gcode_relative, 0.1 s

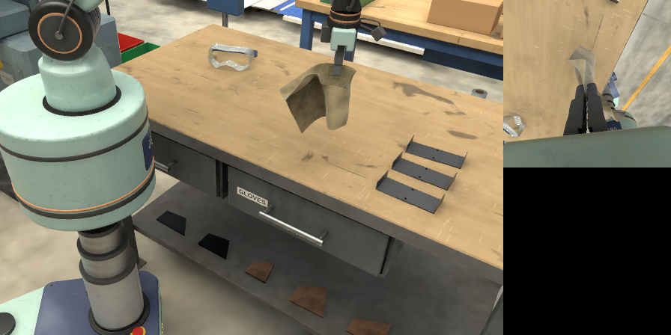R 604 -87 406, 0 1 -100, -29 -96 -1, 3. Camera 232 -1007 875, 16 79 -60, 98 -18 2

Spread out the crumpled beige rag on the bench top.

G91 G1 X0.5 Y-0.9 Z0.0 A0.0 B0.0 C-0.1 S4.7
